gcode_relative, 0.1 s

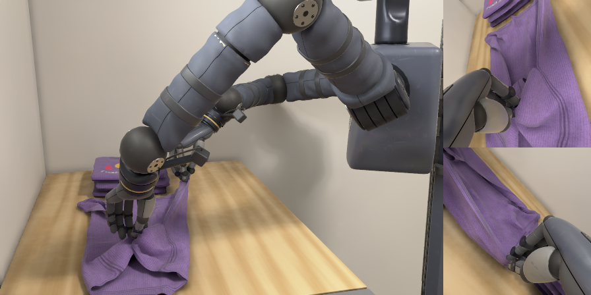R 519 103 863, 10 11 -99, 69 71 15, 0, tips 14 41 124, 22 50 126, 3 50 125, -13 47 121, -27 49 109. L 461 454 849, 2 -2 -100, -67 74 -2, 0, tips 8 -62 114, 23 -47 124, 4 -74 126, -12 -80 122, -27 -83 109. Base. Camera 39 1234 1226, 31 -92 -23, -95 -32 -2

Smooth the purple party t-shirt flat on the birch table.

T1 G91 G1 X4.1 Y3.1 Z1.5 A-0.5 B-0.6 C0.4 S0.4
T2 G91 G1 X0.2 Y0.9 Z-0.1 A0.0 B0.0 C0.3 S0.0
